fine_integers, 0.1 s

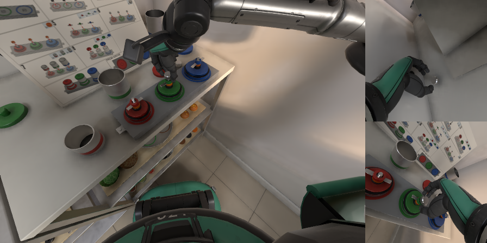R 497 -20 95, 9 -16 -98, 84 54 -1, 30, tips 15 24 124, 24 69 125, 6 69 125, -10 40 60, -22 41 54. L 684 481 50, 16 14 -98, -70 72 -1, 38, tips 15 -20 124, 23 -73 125, 6 -73 125, -10 -40 66, -22 -39 60. Base. Camera 182 -12 352, 49 -10 -87, -14 -99 4
49738,-1963,9465,14198,26184,-1440,3042,1493,2406,12408,2358,6949,12520,580,6948,12466,-1001,4008,5972,-2202,4119,5388,68351,48110,4992,-11061,27217,1073,3806,1510,-2019,12432,2335,-7346,12523,626,-7303,12494,-992,-4005,6603,-2168,-3911,5965,0,0,0

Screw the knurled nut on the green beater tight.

49785,-2080,9418,7940,28845,-1175,3116,1505,2371,12411,2354,6908,12517,657,7019,12465,-1001,3986,6194,-2102,3919,5888,68363,48134,4910,-11065,27220,1081,3816,1524,-2044,12438,2332,-7353,12520,624,-7357,12506,-935,-4015,6610,-2134,-3842,5974,1,-1,-1
